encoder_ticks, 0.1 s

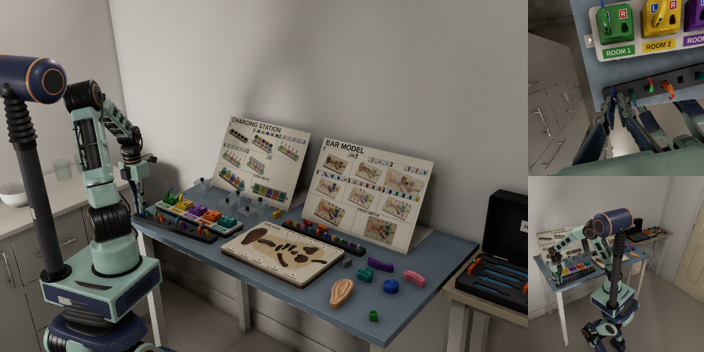R joints -54 20 -29 116 13 47 26, 397 206 49, 0 0 -100, -15 -99 0, 8. Torso joints 290. Base. Camera -1003 -1048 935, 81 42 -40, 44 -90 -5
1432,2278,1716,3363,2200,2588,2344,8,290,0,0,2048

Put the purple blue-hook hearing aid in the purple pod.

1431,2275,1715,3362,2198,2591,2346,0,290,0,0,2048
